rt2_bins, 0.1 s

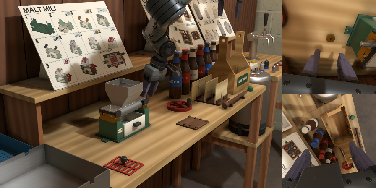R 396 -419 1174, 3 2 -100, -98 22 -2, 94. L 456 212 896, 31 13 -94, 3 99 14, 42. Base. Camera -347 1329 1332, 57 -76 -30, -80 -60 0

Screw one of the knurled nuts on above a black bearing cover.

0 128 128 128 128 128 128 0 130 131 122 123 143 119 142 128 128 128
